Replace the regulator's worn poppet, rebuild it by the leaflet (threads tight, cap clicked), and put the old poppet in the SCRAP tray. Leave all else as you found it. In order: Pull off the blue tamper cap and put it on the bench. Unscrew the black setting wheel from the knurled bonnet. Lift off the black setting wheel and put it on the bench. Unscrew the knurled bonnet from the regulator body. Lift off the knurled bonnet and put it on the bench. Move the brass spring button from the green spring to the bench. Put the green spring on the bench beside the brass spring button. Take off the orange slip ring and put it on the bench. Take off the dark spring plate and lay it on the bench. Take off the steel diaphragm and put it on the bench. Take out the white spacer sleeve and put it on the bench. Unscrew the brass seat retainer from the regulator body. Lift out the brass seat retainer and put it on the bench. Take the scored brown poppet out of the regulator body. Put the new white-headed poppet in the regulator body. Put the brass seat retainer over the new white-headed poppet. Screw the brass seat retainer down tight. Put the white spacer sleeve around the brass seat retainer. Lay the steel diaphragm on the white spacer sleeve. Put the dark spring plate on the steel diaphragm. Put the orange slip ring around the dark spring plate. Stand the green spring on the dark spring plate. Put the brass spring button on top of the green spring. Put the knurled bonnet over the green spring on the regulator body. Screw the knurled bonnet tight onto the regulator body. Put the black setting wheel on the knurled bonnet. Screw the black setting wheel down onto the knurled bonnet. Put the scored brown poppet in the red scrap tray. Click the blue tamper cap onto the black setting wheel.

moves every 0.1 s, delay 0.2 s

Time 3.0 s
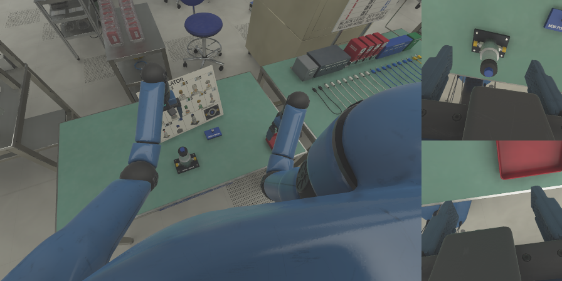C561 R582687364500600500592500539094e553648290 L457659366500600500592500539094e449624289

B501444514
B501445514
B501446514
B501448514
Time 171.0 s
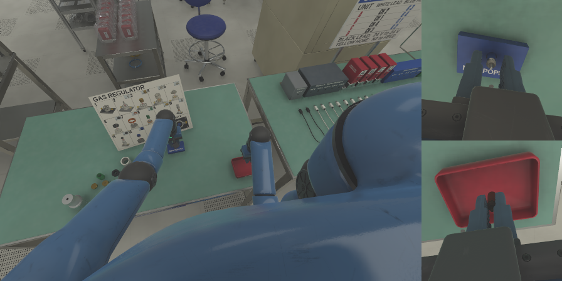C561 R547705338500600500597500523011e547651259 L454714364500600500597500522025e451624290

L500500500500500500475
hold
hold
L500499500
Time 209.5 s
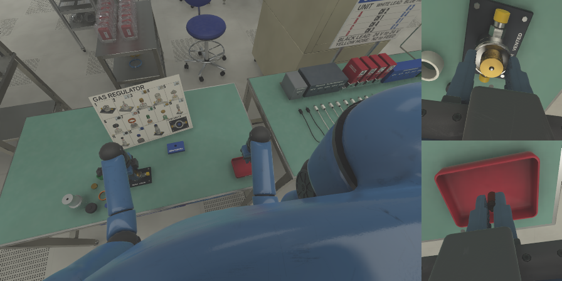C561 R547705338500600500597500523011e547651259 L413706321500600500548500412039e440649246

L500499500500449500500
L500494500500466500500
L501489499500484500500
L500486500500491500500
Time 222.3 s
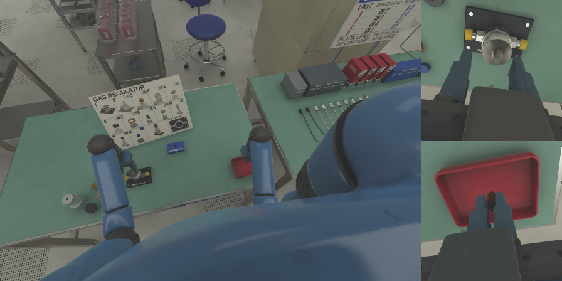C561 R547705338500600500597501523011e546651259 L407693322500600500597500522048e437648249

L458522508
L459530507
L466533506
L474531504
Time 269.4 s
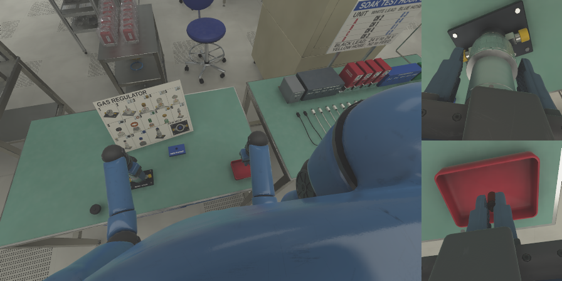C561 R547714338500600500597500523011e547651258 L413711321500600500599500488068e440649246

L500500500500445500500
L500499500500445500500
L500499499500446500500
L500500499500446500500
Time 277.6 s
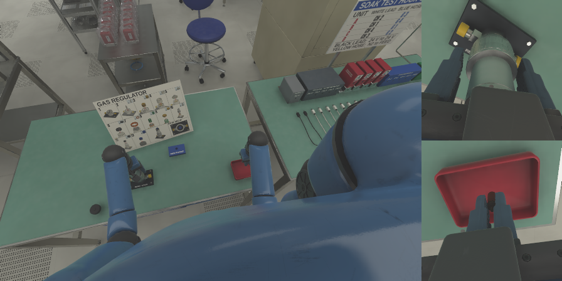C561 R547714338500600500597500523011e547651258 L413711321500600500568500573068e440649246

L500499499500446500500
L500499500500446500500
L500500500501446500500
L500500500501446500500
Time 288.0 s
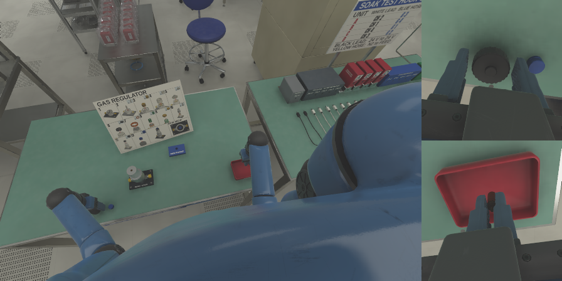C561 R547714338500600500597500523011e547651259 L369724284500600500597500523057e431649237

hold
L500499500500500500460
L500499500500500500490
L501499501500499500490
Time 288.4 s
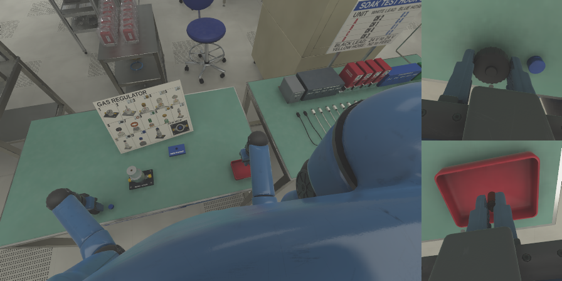C561 R547714338500600500597500523011e547651258 L369724284500600500597500523042e431649237

L504496503500494500490
L508490506500489500500
L514483511500485500500
L520476517500483500500
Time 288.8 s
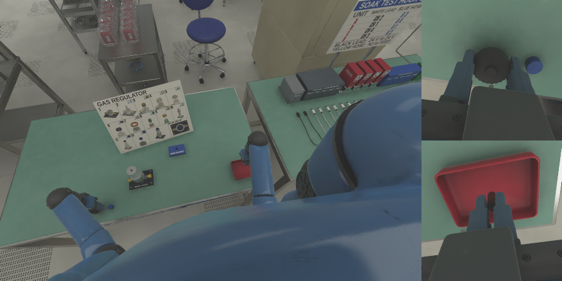C561 R547714338500600500597500523011e547651259 L370723285500600500596500529042e433650237

L525471520500483500500
L527469523500483500500
L528469524500482499500
L528469524500482499500
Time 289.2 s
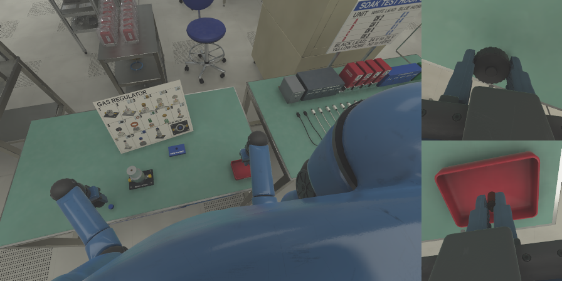C561 R547714338500600500597500523011e547651259 L379712292499600500585501552042e436650236

L528469524500483499500
L528469524500483499500
L528469524500482500500
L529471524500482500500
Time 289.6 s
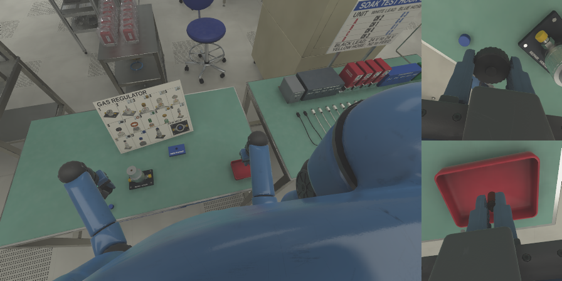C561 R547714338500600500597500523011e547651258 L392698303500600500568500573042e438650239

L529478524501483499500
L527484524501483499500
L525492521500482499500
L521497518500483500500
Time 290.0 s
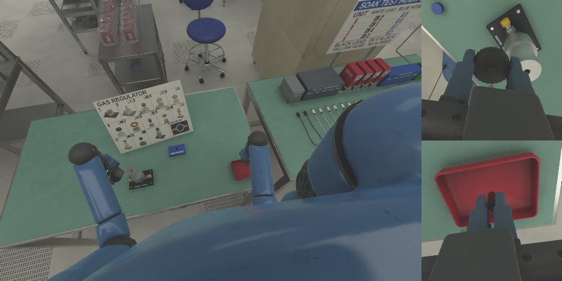C561 R547714338500600500597500523011e547651258 L404687314500600500546500589042e438649245

L514499512500486500500
L508499507500490500500
L504500503500495500500
hold
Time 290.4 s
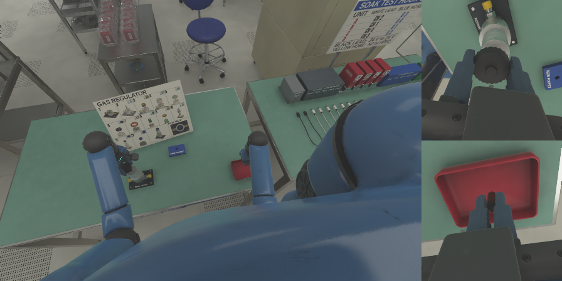C561 R547714338500600500597500523011e547651258 L412686321500600500522501597042e439648248

L500499500
hold
hold
hold
L500501500
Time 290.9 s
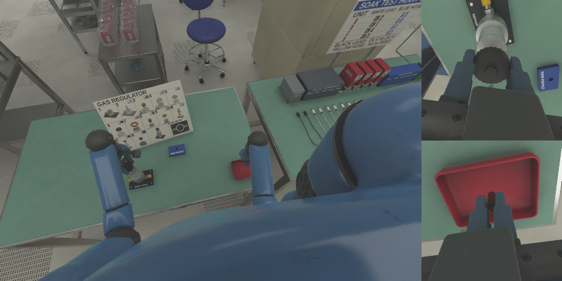C561 R547714338500600500597500523011e547651258 L413686321500600500521500598042e439648249

L500504500
L500505499
L500505499
L500505500
L501505500
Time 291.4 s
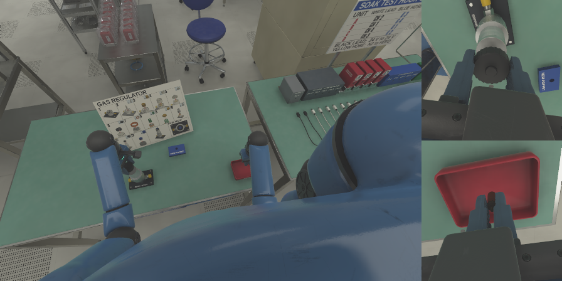C561 R547714338500600500597500523011e547651258 L413688321500600500521500598042e439648248

L501505500
L500506500501500500500
L500505500
L500504500
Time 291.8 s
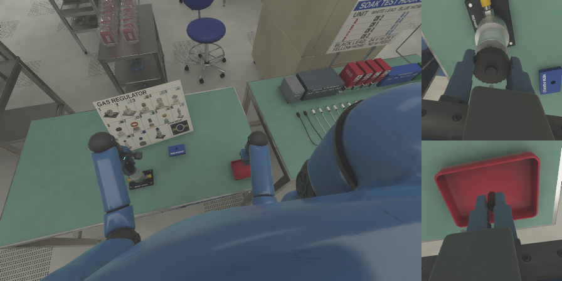C561 R547714338500600500597500523011e547651258 L413690321500600500521500598042e439648247

L500506500
hold
hold
L500501500500504499500
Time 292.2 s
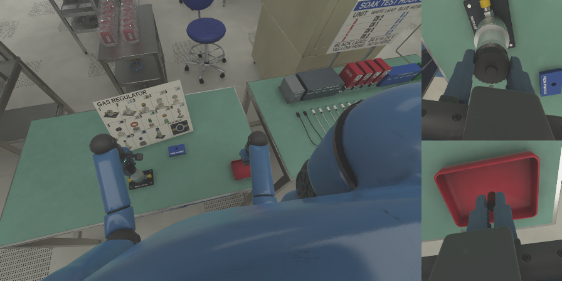C561 R547714338500600500597500523011e547651259 L413692321500600500521500598042e439649247

L500501500500522499500
L500501500500541500500
L500501500500550500500
L500501500500552499500
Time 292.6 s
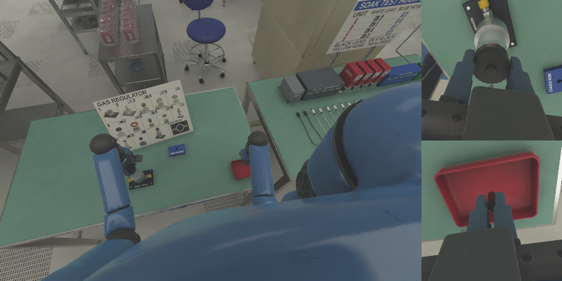C561 R547714338500600500597500523011e546651259 L413692321500600500543500590042e439649247

L500501500500552500500
L500501500500552500500
L500501500500551499500
L500501500500551500500
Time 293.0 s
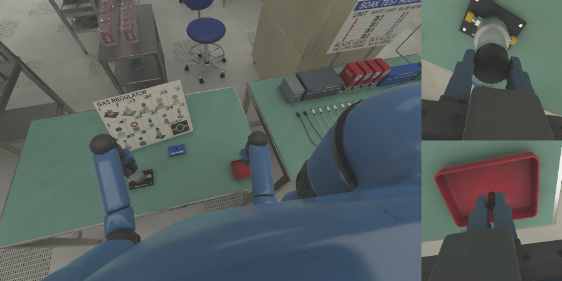C561 R547714338500600500597500523011e547651259 L413692321500600500594500534042e439649247

L500501500500552500500
L500501500500552500500
L500501500500552500500
L500500500500552500500
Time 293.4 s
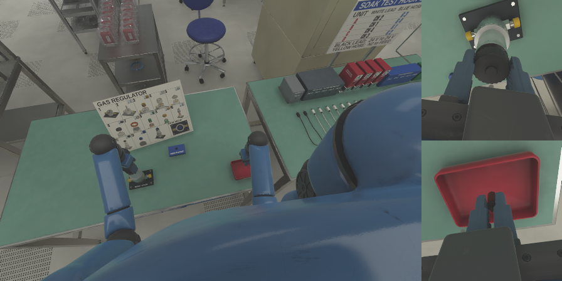C561 R547714338500600500597500523011e547651259 L413692321500600500591500458042e439649247

L500500500500552500500
L501500500500552500500
L501500500500552500500
L501500500500551500500
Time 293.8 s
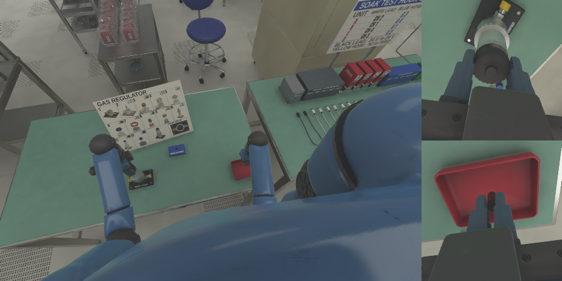C561 R547714338500600500597500523011e547651258 L413692321500600500534500406042e439649247

L500500500500551500500
L500500500500552500500
L500500500500552500500
L500500500500548500500
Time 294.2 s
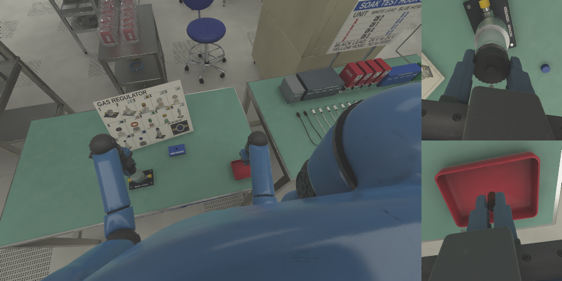C561 R547714338500600500597500523011e547651259 L413692321500600500457500410042e439649247

L500500500500529500500
L500500500500510500500
hold
hold
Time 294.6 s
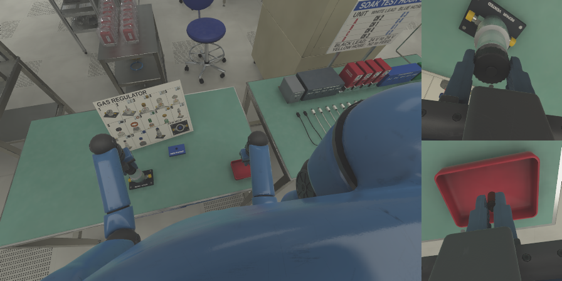C561 R547714338500600500597500523011e547651259 L413692321500600500416500446042e439648247

L500500500500500500512
hold
hold
hold
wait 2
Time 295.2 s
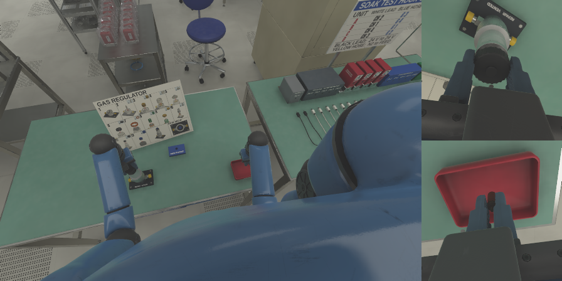C561 R547714338500600500597500523011e547651258 L413692321500600500415500447054e439648247

L501500500500496500500
L501500500500476500500
L500500499500456500500
L500499499500448500500
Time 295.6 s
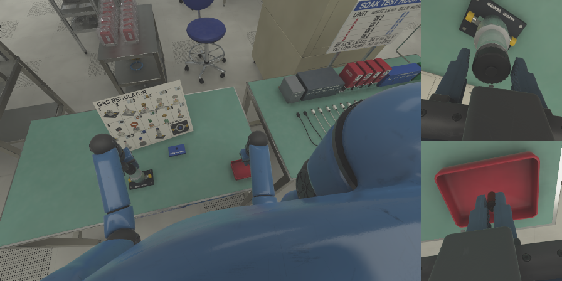C561 R547714338500600500597500523011e547651258 L413692321500600500420500440054e439648247

L500499500500446500500
L500500500500446500500
L500500500500446500500
L500500500500445500500
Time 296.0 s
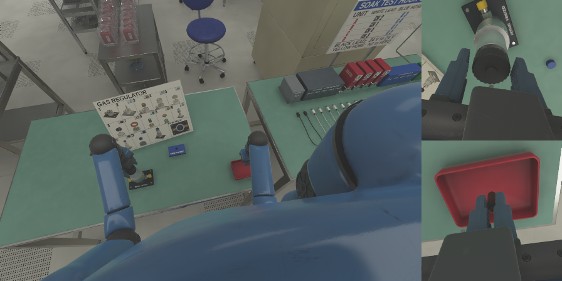C561 R547714338500600500597500523011e547651259 L413692321500600500486500401054e439649247

L500500500500445500500
L500500500499446500500
L500499500499446500500
L500499500500446500500
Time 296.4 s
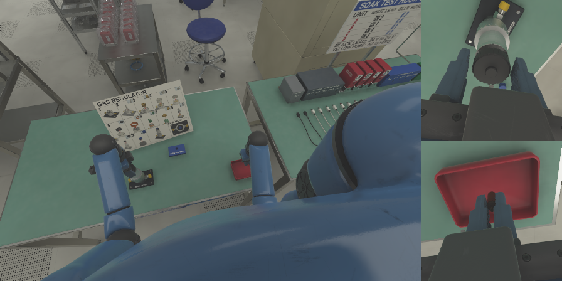C561 R547714338500600500597500523011e547651258 L413692321500600500564500424054e439649247

L500500500500446500500
L500500500500445500500
L500499500500445500500
L500499500500446500500
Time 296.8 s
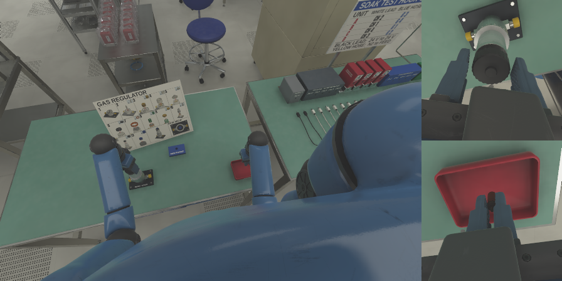C561 R547714338500600500597500523011e547651258 L413692321500600500600500496054e439649247

L500500500500446500500
L500500499500445500500
L500500499500445500500
L500500500500446500500
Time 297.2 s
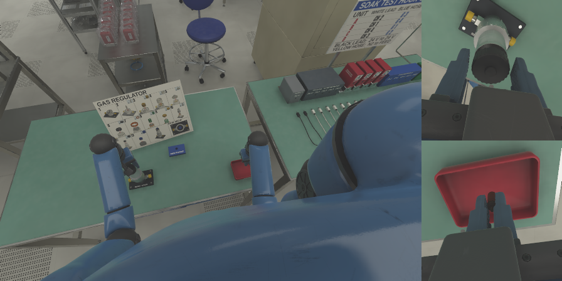C561 R547714338500600500597500523011e547651258 L413692321500600500570500571054e439649247

L500500500500446500500
L500499500500446500500
L500499500500445500500
L500500500500445500500
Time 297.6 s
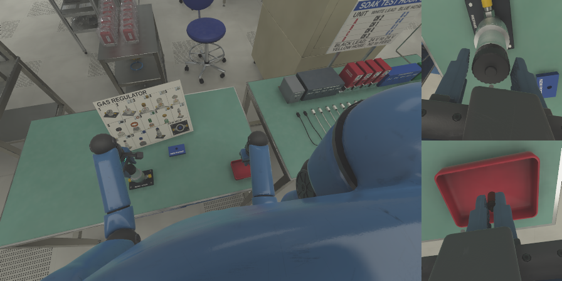C561 R547714338500600500597500523011e547651258 L413692321500600500494500600054e439648247

L500500500500446500500
L500500500500446500500
L500499500500446500500
L500499500500445500500
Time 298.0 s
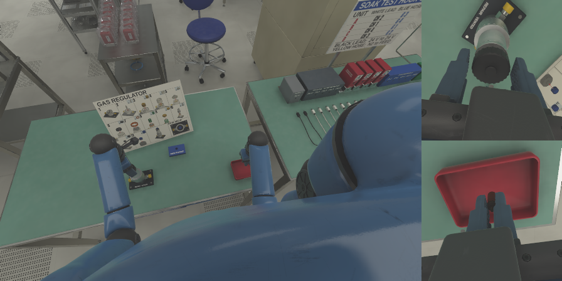C561 R547714338500600500597500523011e547651258 L413692321500600500422500563054e439648247

L500500500500449500500
L500500500500469500500
hold
hold
